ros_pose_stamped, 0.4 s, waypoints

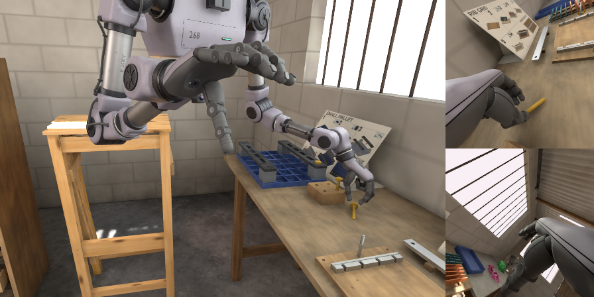R 484 -289 425, 83 -6 -56, 56 16 81, 96, tips 15 -12 123, 26 105 124, 5 106 125, -16 106 122, -40 102 103. L 443 356 54, 3 -15 -99, -99 -17 0, 21, tips 15 -29 125, 22 -65 125, 5 -65 125, -11 -40 66, -27 -37 59. Base. Camera 690 -540 482, -68 67 -31, 69 72 3
right_pose: {position: {x: 0.4844, y: -0.2889, z: 0.4250}, orientation: {x: 0.582, y: 0.665, z: 0.284, w: 0.373}}
right_gripper: {position: 0.0960}
right_thumb: {thumb_x: 0.0150, thumb_y: -0.0120, thumb_z: 0.1231}
right_index: {index_x: 0.0259, index_y: 0.1055, index_z: 0.1244}
right_middle: {middle_x: 0.0050, middle_y: 0.1063, middle_z: 0.1253}
right_ring: {ring_x: -0.0161, ring_y: 0.1062, ring_z: 0.1217}
right_little: {little_x: -0.0397, little_y: 0.1021, little_z: 0.1032}
left_pose: {position: {x: 0.4428, y: 0.3562, z: 0.0539}, orientation: {x: 0.762, y: -0.643, z: 0.060, w: 0.047}}
left_gripper: {position: 0.0209}
left_thumb: {thumb_x: 0.0152, thumb_y: -0.0291, thumb_z: 0.1245}
left_index: {index_x: 0.0221, index_y: -0.0653, index_z: 0.1249}
left_middle: {middle_x: 0.0050, middle_y: -0.0647, middle_z: 0.1252}
left_ring: {ring_x: -0.0113, ring_y: -0.0397, ring_z: 0.0663}
left_little: {little_x: -0.0270, little_y: -0.0375, little_z: 0.0594}
base: {forward: 0.0000, left: 0.0000, turn_left: 0.000}

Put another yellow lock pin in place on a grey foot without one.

right_pose: {position: {x: 0.4845, y: -0.2886, z: 0.4249}, orientation: {x: 0.582, y: 0.665, z: 0.284, w: 0.373}}
right_thumb: {thumb_x: 0.0150, thumb_y: -0.0119, thumb_z: 0.1231}
right_index: {index_x: 0.0259, index_y: 0.1054, index_z: 0.1244}
right_middle: {middle_x: 0.0050, middle_y: 0.1062, middle_z: 0.1253}
right_ring: {ring_x: -0.0161, ring_y: 0.1062, ring_z: 0.1218}
right_little: {little_x: -0.0397, little_y: 0.1020, little_z: 0.1032}
left_pose: {position: {x: 0.4450, y: 0.3575, z: 0.0134}, orientation: {x: 0.818, y: -0.570, z: 0.061, w: 0.043}}
left_gripper: {position: 0.0214}
left_thumb: {thumb_x: 0.0151, thumb_y: -0.0292, thumb_z: 0.1245}
left_index: {index_x: 0.0221, index_y: -0.0654, index_z: 0.1248}
left_middle: {middle_x: 0.0050, middle_y: -0.0648, middle_z: 0.1251}
left_ring: {ring_x: -0.0115, ring_y: -0.0397, ring_z: 0.0655}
left_little: {little_x: -0.0273, little_y: -0.0373, little_z: 0.0585}
base: {forward: -0.0001, left: 0.0000, turn_left: 0.000}
